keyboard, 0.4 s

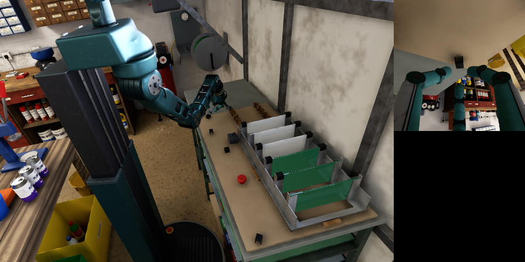R -9 685 1195, -38 85 35, -92 -30 -26, 33, tips 0 -24 153, 22 12 153, -21 12 153. Base. Camera 766, -8 57 82, 99 14 0

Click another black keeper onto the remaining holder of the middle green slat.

> a20 f15 w15 i4 q6 j1
